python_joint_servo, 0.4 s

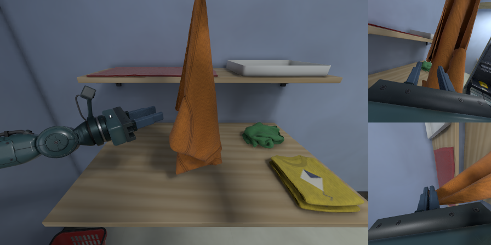R joints 154 19 -103 85 -94 72 -25, 503 -44 1335, 94 4 -33, -32 -3 -95, 3. L joints 101 65 -101 125 121 7 -27, 479 80 1059, 55 -83 5, -83 -55 0, 39. Torso joints 265. Base. Head 0 28. Camera 121 0 1221, 88 0 -47, 0 -100 0
right.servo_j([2.691, 0.333, -1.802, 1.481, -1.644, 1.252, -0.428])
right.gripper.move(0.003)
left.servo_j([1.767, 1.136, -1.764, 2.190, 2.103, 0.127, -0.474])
left.gripper.move(0.039)
torso.move(0.265)
base.move(0.000, 0.000, 0.000)
head.move(-0.002, 0.487)

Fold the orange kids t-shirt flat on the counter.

right.servo_j([2.691, 0.333, -1.802, 1.481, -1.643, 1.252, -0.428])
left.servo_j([1.799, 1.003, -1.815, 2.101, 2.151, 0.182, -0.497])
head.move(-0.002, 0.490)
